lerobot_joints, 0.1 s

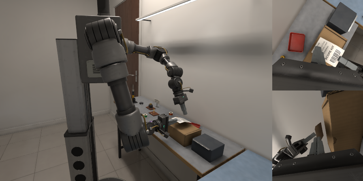R joints 16 13 -93 81 66 -6 -63, 460 -4 123, 93 37 0, 0 0 -100, 0. L joints 82 17 -117 94 -38 -20 -68, 547 48 151, 28 -32 -91, -75 -66 0, 0. Torso joints 887. Base. Camera 129 -795 543, 10 96 -26, 99 -10 1
{"right_j1.pos": 16.2, "right_j2.pos": 13.0, "right_j3.pos": -92.7, "right_j4.pos": 80.7, "right_j5.pos": 66.5, "right_j6.pos": -6.2, "right_j7.pos": -63.1, "right_grip.pos": 0, "left_j1.pos": 81.7, "left_j2.pos": 16.7, "left_j3.pos": -116.9, "left_j4.pos": 93.9, "left_j5.pos": -37.6, "left_j6.pos": -20.4, "left_j7.pos": -68.5, "left_grip.pos": 0, "t1.pos": 887.2, "forward.pos": 0.0, "left.pos": 0.0, "turn_left.pos": 0.0}

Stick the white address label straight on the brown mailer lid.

{"right_j1.pos": 16.0, "right_j2.pos": 12.8, "right_j3.pos": -92.6, "right_j4.pos": 80.1, "right_j5.pos": 66.1, "right_j6.pos": -6.5, "right_j7.pos": -62.9, "right_grip.pos": 0, "left_j1.pos": 80.8, "left_j2.pos": 15.9, "left_j3.pos": -117.1, "left_j4.pos": 92.5, "left_j5.pos": -37.1, "left_j6.pos": -20.4, "left_j7.pos": -69.0, "left_grip.pos": 0, "t1.pos": 887.0, "forward.pos": 0.0, "left.pos": 0.0, "turn_left.pos": 0.0}
